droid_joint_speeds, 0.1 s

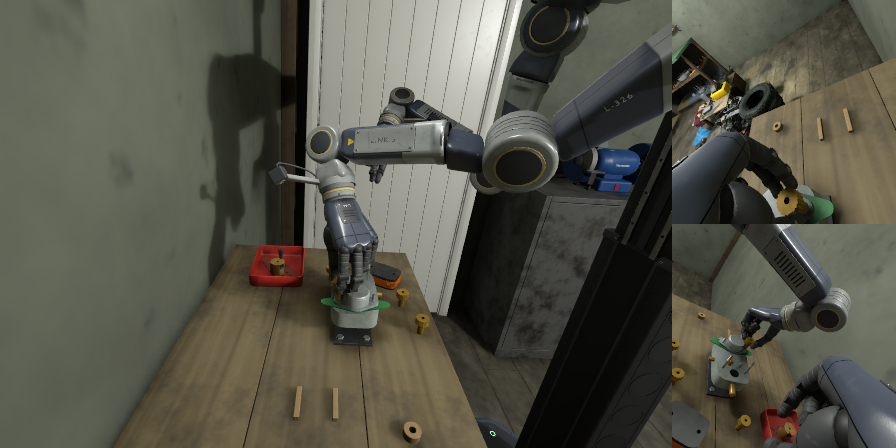R joints 43 12 -3 100 60 -110 -76, 396 -257 227, 16 27 -95, 48 82 31, 10, tips 15 29 125, 15 65 125, 6 43 74, -10 40 66, -21 39 59. L joints -41 52 26 30 -46 -108 137, 490 34 116, 0 0 -100, 36 -93 0, 19, tips 16 -31 124, 24 -64 126, 6 -64 125, -10 -40 65, -21 -39 58. Torso joints 785. Base. Camera 534 518 430, -6 -92 -39, -100 4 6

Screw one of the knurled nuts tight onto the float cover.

[-0.01, -0.01, 0.00, -0.01, -0.01, 0.01, -0.01, 0.89, 0.000, 0.000, 0.000, 0.000, 0.000, 0.000, 0.000, 0.000, 0.000, 0.000, 0.000, 0.000, 0.000, 0.000, 0.000, -0.46, -0.82, -0.11, 1.38, -0.24, 0.48, -1.88, 0.97, 0.000, 0.000, 0.000, 0.000, 0.000, 0.000, 0.000, 0.000, 0.000, 0.000, 0.000, -0.011, 0.000, 0.000, 0.000, 0.004, 0.000, 0.000, 0.00]
